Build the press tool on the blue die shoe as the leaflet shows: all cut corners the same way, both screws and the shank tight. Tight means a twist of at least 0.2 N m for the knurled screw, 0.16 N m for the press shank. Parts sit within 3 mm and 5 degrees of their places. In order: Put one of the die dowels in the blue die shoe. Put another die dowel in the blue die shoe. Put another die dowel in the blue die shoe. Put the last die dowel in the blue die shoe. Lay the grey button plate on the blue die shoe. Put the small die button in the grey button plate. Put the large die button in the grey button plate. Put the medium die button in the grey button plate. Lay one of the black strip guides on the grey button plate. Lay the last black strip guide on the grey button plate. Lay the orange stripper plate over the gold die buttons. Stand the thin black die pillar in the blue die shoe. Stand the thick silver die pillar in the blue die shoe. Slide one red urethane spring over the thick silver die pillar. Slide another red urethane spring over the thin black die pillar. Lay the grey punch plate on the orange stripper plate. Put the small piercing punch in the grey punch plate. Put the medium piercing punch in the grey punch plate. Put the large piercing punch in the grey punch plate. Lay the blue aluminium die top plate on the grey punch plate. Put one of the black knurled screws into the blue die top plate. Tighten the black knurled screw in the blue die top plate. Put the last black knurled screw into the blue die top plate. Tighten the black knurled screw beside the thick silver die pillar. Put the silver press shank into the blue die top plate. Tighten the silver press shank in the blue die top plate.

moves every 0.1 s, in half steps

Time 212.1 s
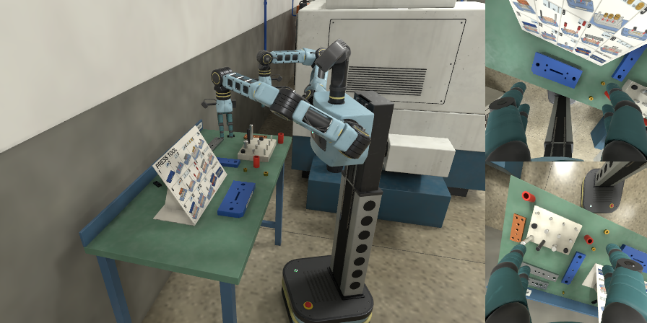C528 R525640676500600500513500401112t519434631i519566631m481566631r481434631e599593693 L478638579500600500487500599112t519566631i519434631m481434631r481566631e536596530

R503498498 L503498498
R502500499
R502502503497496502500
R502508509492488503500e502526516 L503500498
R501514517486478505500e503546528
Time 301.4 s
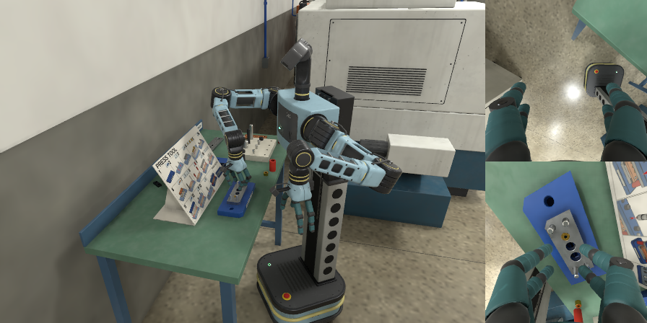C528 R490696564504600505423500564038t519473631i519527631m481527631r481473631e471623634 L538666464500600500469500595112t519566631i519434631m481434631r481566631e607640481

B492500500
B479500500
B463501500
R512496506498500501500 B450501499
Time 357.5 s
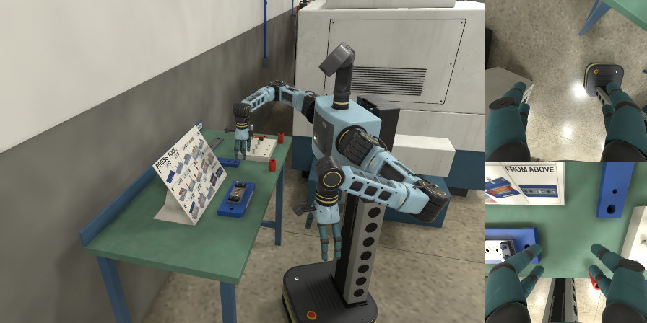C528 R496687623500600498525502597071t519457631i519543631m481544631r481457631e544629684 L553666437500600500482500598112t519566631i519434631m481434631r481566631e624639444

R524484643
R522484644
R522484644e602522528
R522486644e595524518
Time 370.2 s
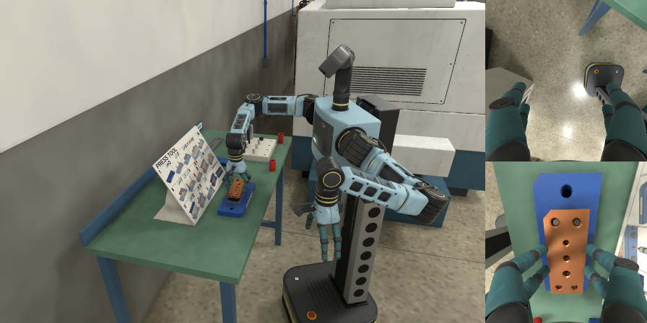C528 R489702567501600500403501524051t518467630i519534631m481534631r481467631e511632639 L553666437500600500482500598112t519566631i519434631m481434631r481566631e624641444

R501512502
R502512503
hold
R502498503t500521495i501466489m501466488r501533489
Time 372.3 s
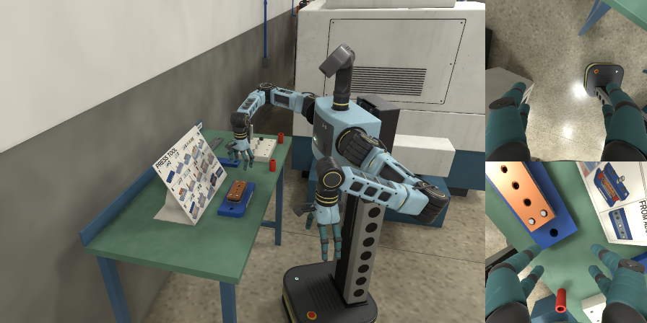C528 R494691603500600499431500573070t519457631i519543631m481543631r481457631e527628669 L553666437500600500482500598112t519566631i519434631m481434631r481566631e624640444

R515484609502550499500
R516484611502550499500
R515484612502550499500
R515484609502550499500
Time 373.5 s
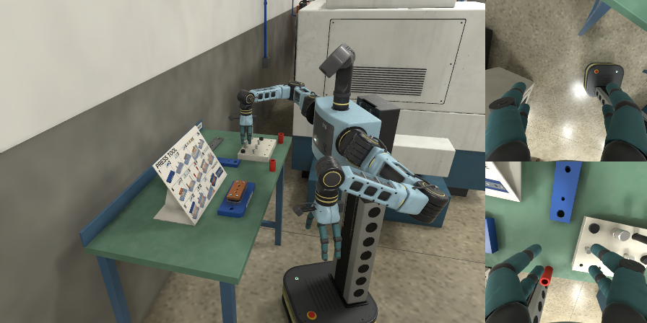C528 R501682656500600499511501599070t519457631i519543631m481543631r481457631e567632692 L553666437500600500482500598112t519566631i519434631m481434631r481566631e623640444

R516484611503550500500e555514506 Le501500502
R515484609503550500500e548516504
R517484608502548499500
R517484608502550499500
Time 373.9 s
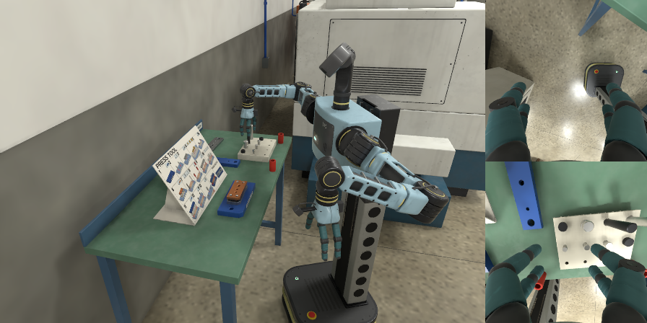C528 R503680674500600500538500592070t519457631i519543631m481543631r481457631e576635692 L553666437500600500482500598112t519566631i519434631m481434631r481566631e623640444

R517484608502550499500
R515486609503550500500
R516494606503548500500
R512514592503542500500e514504499
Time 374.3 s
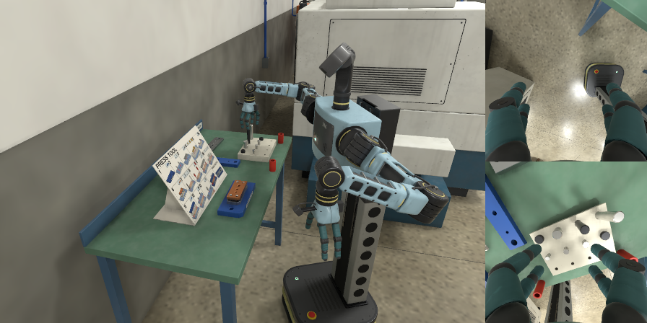C528 R505678692500600500563500578070t519457631i519543631m481543631r481457631e580635692 L553666437500600500482500598112t519566631i519434631m481434631r481566631e623640444

R512532572502532499500e512510499
R507532545502520499500e504508499
hold
R503506508501504502500
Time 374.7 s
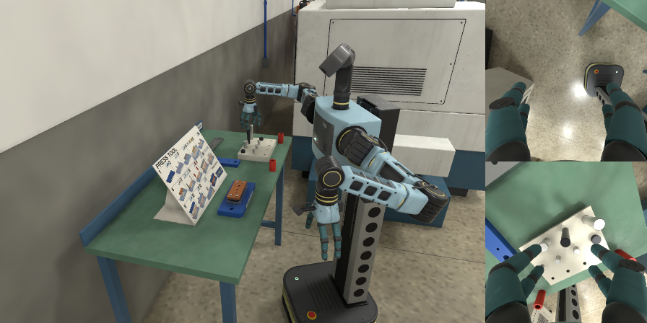C528 R506682699501600500571499570070t519457631i519543631m481543631r481457631e582636692 L553666438500600500482500598112t519566631i519434631m481434631r481566631e623640444

R503500500
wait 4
R502500499
hold
hold
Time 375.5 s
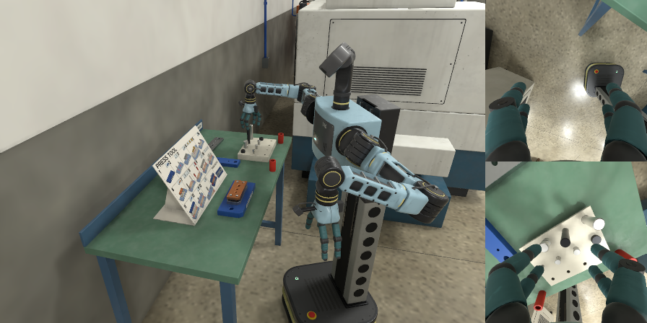C528 R506683699500600500572500570070t519457631i519543631m481543631r481457631e582636692 L553666437500600500482500598112t519566631i519434631m481434631r481566631e623640444

R500502500t500513501i500487501m500487501r500511500
R499502498r500512500
Rt500512500i500488500m500488500r500511500
Ri500489500m500489500r500512500
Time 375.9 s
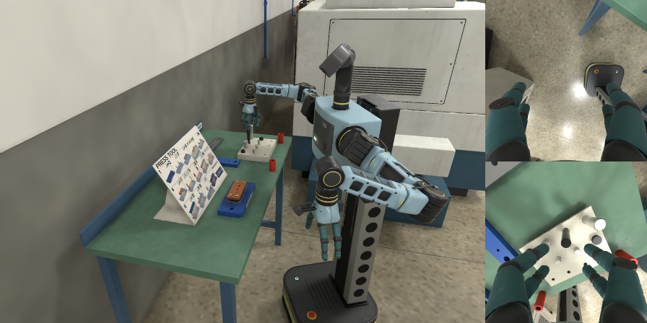C528 R506683699500600500572500570047t519469631i519532632m481532632r481466631e582636692 L553666437500600500482500598112t519566631i519434631m481434631r481566631e623640444

R502500499t500506500i500494500m500494500r500505500
Rt500505500i500494500m500494500r500506500
Ri500495499m500495499r500505499
Rt500509497i500484495m500484495r500517495
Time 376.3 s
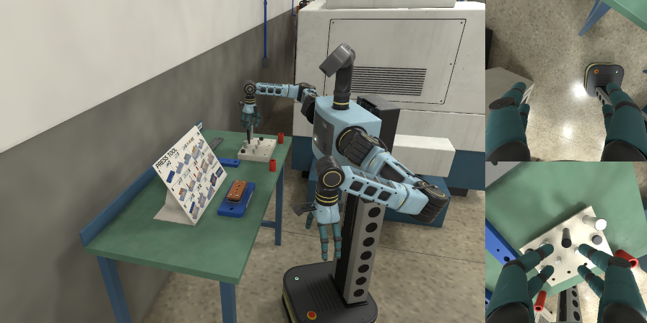C528 R506683699500600500571500570035t519475631i519526631m481526631r481473631e582636692 L553666437500600500482500598112t519566631i519434631m481434631r481566631e623640444

R503516500t500502499i500496499m500497499r500503499
R503546500t500507498i500490497m500490497r500510497
R503578500t500497502i500504502m500504502r500497502
R503596500t500503500i500494499m500494499r500506499
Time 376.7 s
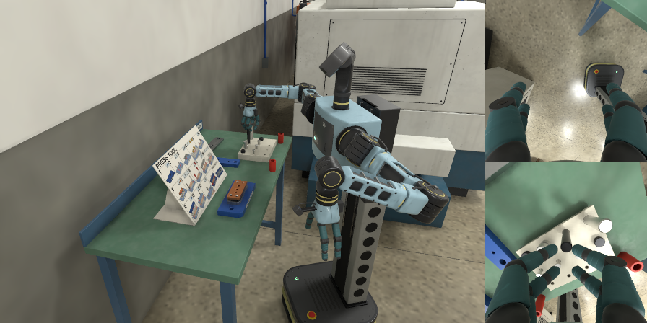C528 R506687699500600500571500570019t519481629i519516629m481516629r481483629e582636692 L553666437500600500482500598112t519566631i519434631m481434631r481566631e623640444

R503588500t500498501i500505502m500505502r500496502
R502568499
R502540499
R502518499
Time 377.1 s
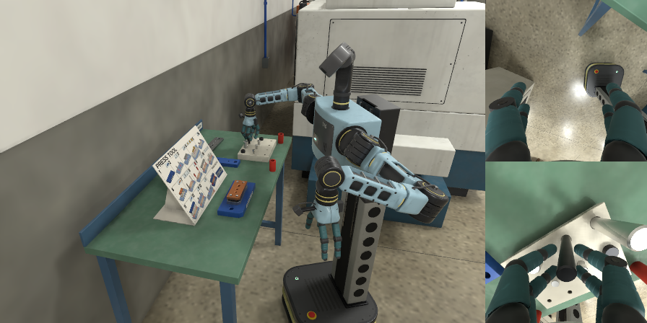C528 R506702699500600500571499570024t519479631i519520631m481520631r481480631e581636692 L553666438500600500482500598112t519566631i519434631m481434631r481566631e623640444

R503506500
hold
hold
hold
Rt500510500i500490500m500490500r500510500
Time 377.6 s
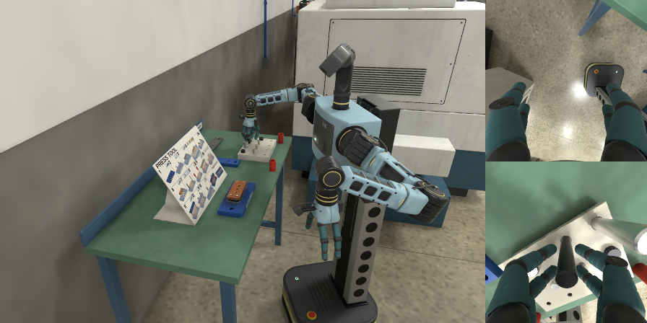C528 R506703699500600500572500570025t519479631i519520631m481521631r481479631e581636692 L553666437500600500482500598112t519566631i519434631m481434631r481566631e623640444

Rt500503500i500494499m500494499r500506499
Rt500503500i500496500m500496500r500504500
Ri500501500m500495500r500505500
Rt500505499i500493498m500494498r500506498
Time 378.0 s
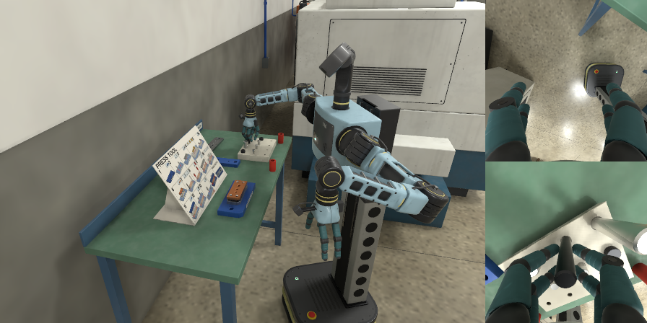C528 R506703699500600500572500570016t519483631i519516631m481513631r481487631e581636692 L553666437500600500482500598112t519566631i519434631m481434631r481566631e623640444

Rt500511496i500484493m500485494r500515494
Rt500516493i500475488m500479489r500521489
Rm500483491r500517491
R502490499t500515494
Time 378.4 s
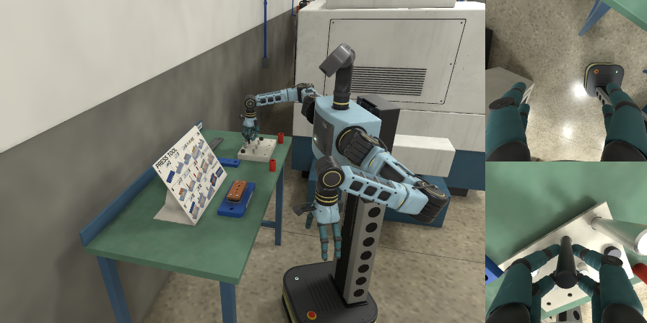C528 R506703699500600500572500570012t519486630i519514630m481506628r481495628e581636692 L553666438500600500482500598112t519566631i519434631m481434631r481566631e623640444

R502476499e504508499
R502458499
R502438499
R502438499
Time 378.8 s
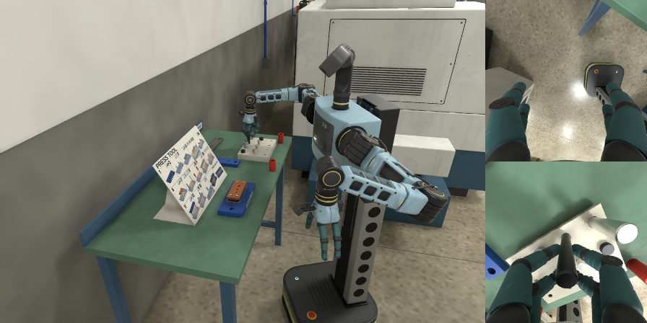C528 R506696699500600500572500570012t519486630i519514630m481506628r481495628e582637692 L553666438500600500482500598112t519566631i519434631m481434631r481566631e623640444

R502456499
R503478500
hold
hold
hold
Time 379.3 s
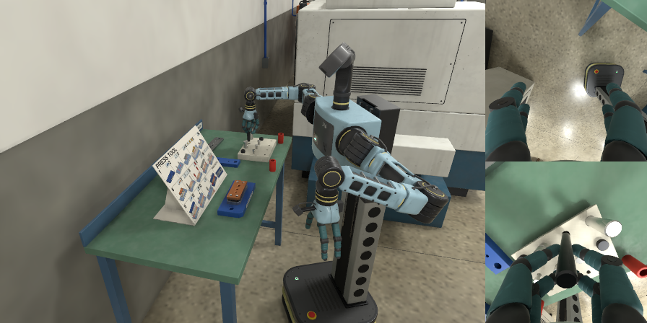C528 R506692699500600500572500570012t519486630i519514630m481506628r481495628e582636692 L553666438500600500482500598112t519566631i519434631m481434631r481566631e623640444

R500466487500502500500
R498434474500504500500
R493414445500508500500
R489420416500510500500
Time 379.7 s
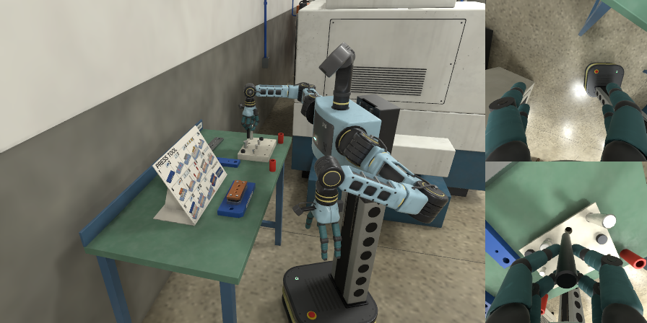C528 R506686697500600500573500569012t519486630i519514630m481506628r481495628e582636692 L553666438500600500482500598112t519566631i519434631m481434631r481566631e623640444

R485446388500514500500e470498500
R483472372500516500500e463496501
R484490364500518500500e454492500
R484498361499518498500e445488497
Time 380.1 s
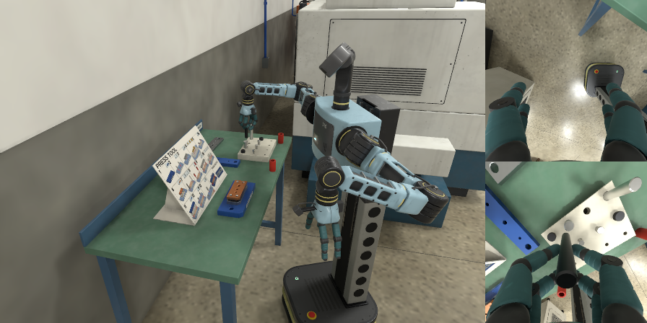C528 R502678676500600501579500562012t519486630i519514630m481506628r481495628e576635692 L553666437500600500482500598112t519566631i519434631m481434631r481566631e623640444

R484500361499520498500
R483500359497520500500
R483502359498520501500
R483502359498518501500
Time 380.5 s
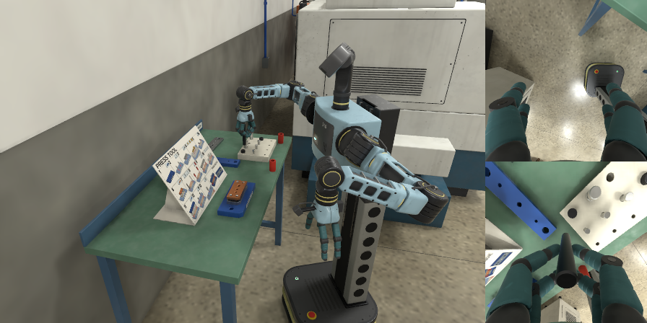C528 R499678653500600501585499552012t519486630i519514630m481506628r481495628e564632691 L553666437500600500482500598112t519566631i519434631m481434631r481566631e623640444

R483500359498518501500
R485500358497518500500
R483500359497518500500e393474448
R485502358497520500500e393474438
